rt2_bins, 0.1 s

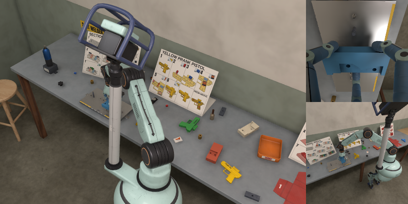R 269 554 77, 0 0 -100, -86 50 0, 74, tips 0 -48 146, 37 18 146, -40 21 146. Base. Camera -757 -507 1444, 59 43 -68, 59 -81 0

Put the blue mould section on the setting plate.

0 129 128 121 129 127 127 149 128 128 128 128 128 128 128 128 128 128 128 128
